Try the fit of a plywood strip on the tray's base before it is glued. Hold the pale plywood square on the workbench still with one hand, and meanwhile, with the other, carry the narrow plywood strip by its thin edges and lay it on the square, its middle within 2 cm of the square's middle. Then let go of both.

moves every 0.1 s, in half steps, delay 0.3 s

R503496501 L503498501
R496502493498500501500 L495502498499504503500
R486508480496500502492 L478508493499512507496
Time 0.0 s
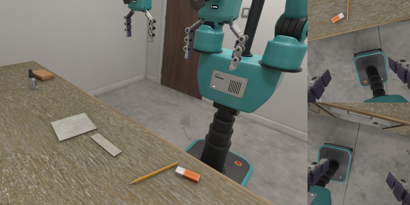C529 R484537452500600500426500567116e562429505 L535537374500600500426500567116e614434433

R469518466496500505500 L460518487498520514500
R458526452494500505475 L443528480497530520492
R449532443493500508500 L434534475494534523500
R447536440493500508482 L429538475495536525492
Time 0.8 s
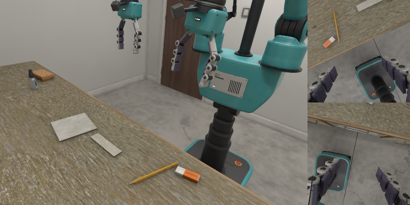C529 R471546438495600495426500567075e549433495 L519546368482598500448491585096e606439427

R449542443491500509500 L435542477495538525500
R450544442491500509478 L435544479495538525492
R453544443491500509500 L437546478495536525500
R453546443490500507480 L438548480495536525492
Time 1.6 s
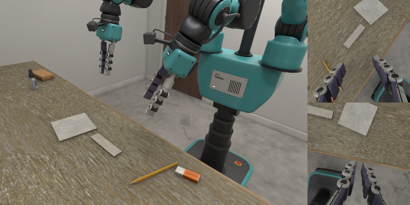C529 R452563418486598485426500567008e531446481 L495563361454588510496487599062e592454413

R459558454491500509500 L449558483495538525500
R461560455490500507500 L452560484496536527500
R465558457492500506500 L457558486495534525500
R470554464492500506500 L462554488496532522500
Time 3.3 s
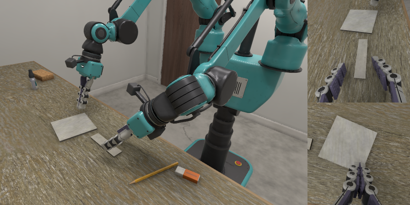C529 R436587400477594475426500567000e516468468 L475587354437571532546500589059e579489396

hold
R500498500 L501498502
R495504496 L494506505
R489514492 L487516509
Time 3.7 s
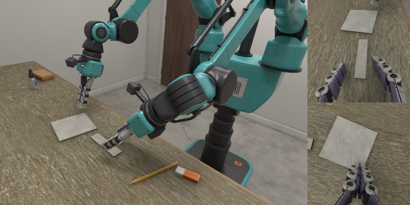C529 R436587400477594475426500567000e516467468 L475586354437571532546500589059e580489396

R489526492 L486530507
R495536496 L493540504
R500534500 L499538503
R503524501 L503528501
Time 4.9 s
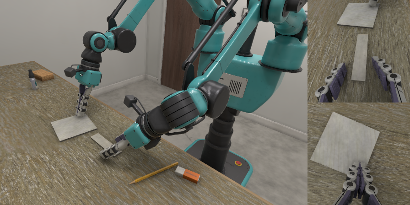C529 R434594398476594474426500567000e513474465 L472596355437570532546500589059e577497395

L501504502
hold
hold
hold
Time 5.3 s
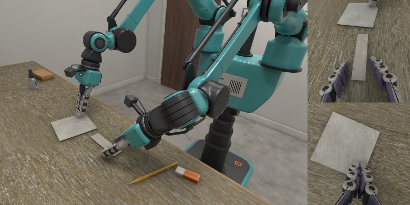C529 R434594398476594474426500567000e513474465 L473595355437570532546500589044e577497395

L498502501
L498492501
L498480501
L499464503
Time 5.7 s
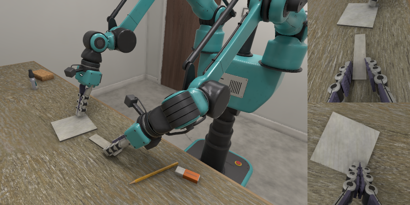C529 R434594398476594474426500567000e513474465 L473595355437570533546500589029e577497395

L501454502
L503460501
L502472499
hold
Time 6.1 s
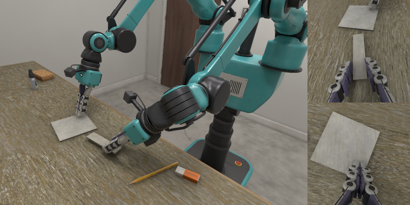C529 R434594398477594475426500567000e513474465 L473591355437571532546500589028e578493396

L500492500
hold
hold
L501498502
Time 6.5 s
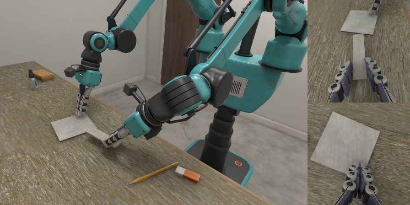C529 R434594398477594475426500567000e513474465 L473587355437571532546500589028e578491396

hold
hold
hold
L501500502
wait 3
L483486515500496500500
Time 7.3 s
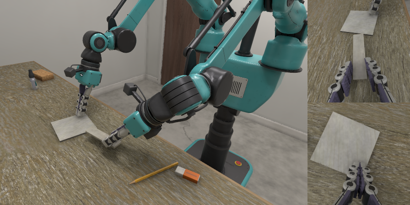C529 R434594398477594475426500567000e513474465 L473588355437571532546500589028e578491396

L462478531500492500500
L434474556500488500500
L416478569500484500500
L404488580500480500500
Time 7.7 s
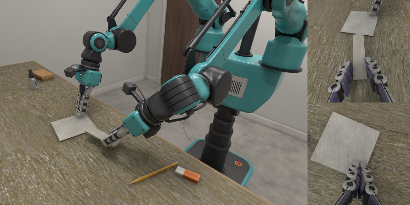C529 R434594398477594475426500567000e513474465 L470586358437571531544500590028e577490398

L401498579499480503500
L411516572499482503500
L425532560501484502500
L451544541500488500500
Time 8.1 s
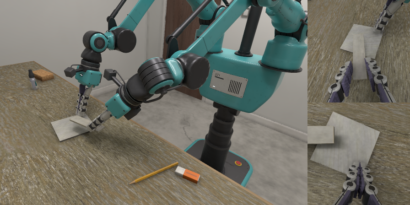C529 R434594398477594475426500567000e513474465 L454584371434571524534500594028e571488407

L475546522
L492536506
L500520500
L502508499
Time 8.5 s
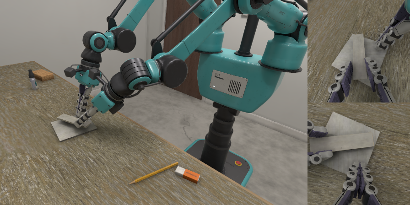C529 R434594398477594474426500567000e513474465 L443591380432571519527500596028e565495412

hold
hold
L503502501500500500512
hold
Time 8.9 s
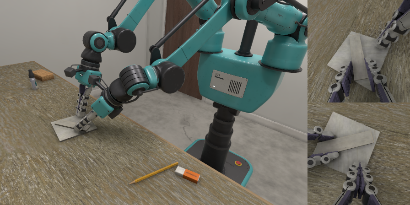C529 R434594398477594474426500567000e513474465 L443594380432571519526500596028e565498412

hold
hold
R503504501 L502498499
R504488503 L504484498
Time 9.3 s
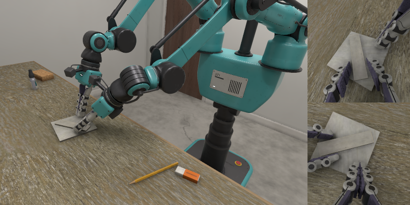C529 R434594398477594474426500567000e513474465 L443594380431570519526500596039e565498412

R505468506500500500515 L508464498499500498509
R513436516500500500500 L519434497
R523412528500500500540 L535412498500500500523
R532406542500500500540 L550406492
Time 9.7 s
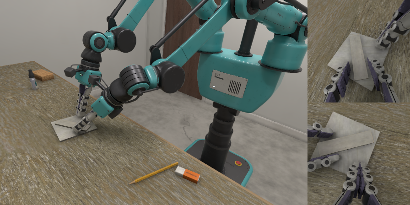C529 R434593399477594475426500567000e514473466 L443592379432571519526500596040e565495412

R539414550500500500540 L560414490501500502508
R538430553500500500525 L559430488
R536444549 L555442490
R529458539 L544458493
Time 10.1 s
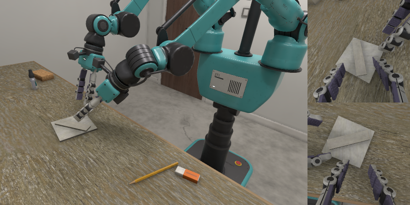C529 R439578405477594474426500567056e520459472 L450577378432571518526500597070e571480413

R521472528 L533470494
R512484514 L519484497
R505492506
L504496500
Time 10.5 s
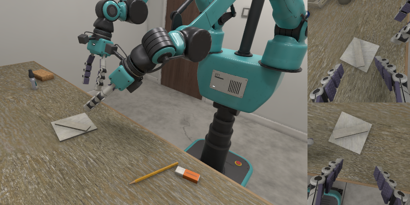C529 R444570413477594474426500567070e526451478 L458569377431570518526500597070e576471413

hold
hold
hold
hold
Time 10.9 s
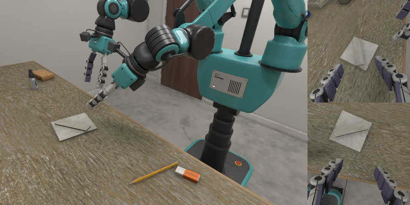C529 R445569413477594475426500567070e527450479 L459568377432570519526500596070e577470413

hold
L504496498
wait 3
L503496501
hold
hold
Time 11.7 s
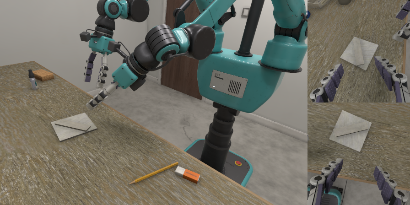C529 R445569413477594475426500567070e527450479 L459568376432570519526500596070e577470413

hold
hold
hold
hold
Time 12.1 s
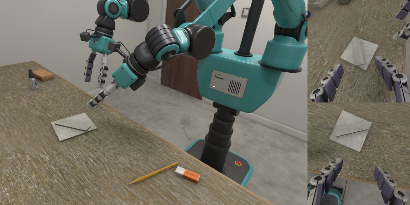C529 R445569413477594475426500567070e527450479 L459568376432570519526500596070e577470413

hold
hold
hold
hold
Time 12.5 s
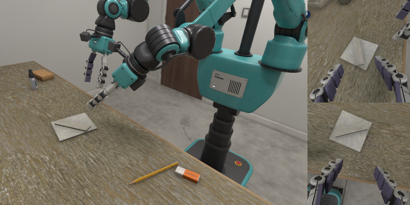C529 R445569413477594475426500567070e527450479 L459568376432570519526500596070e577470413

done
